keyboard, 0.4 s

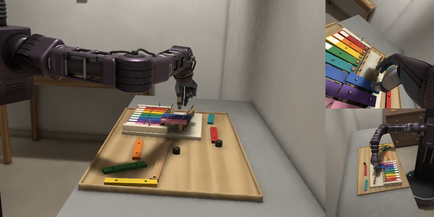R 76 306 1147, -1 100 1, 32 -1 95, 33, tips 13 17 104, 20 62 105, 5 62 105, -8 34 55, -18 33 49. Base. Camera 401, 1 27 96, 100 -4 0

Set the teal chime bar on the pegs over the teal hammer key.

> d48 w43 k1 e32 x1
